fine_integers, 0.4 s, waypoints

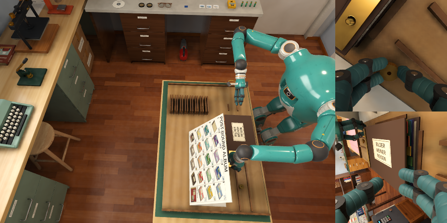R 476 3 913, 20 84 -51, -14 -49 -86, 20, tips 0 -19 145, 12 18 147, -12 18 146. L 640 340 838, 0 0 -100, -42 91 0, 13, tips 0 15 145, 12 -13 146, -12 -16 147. Base. Camera 1051 547 2002, -10 -47 -88, -98 21 0
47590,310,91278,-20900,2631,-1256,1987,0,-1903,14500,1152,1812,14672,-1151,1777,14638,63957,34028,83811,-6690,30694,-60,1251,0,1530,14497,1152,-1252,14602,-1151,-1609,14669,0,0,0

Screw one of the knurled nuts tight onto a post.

47607,285,91282,-20962,2578,-1266,1932,0,-1837,14497,1152,1823,14668,-1152,1760,14731,64021,34064,85969,-6632,30672,-51,0,0,-578,13493,1151,320,13893,-1152,290,13897,-29,-44,1
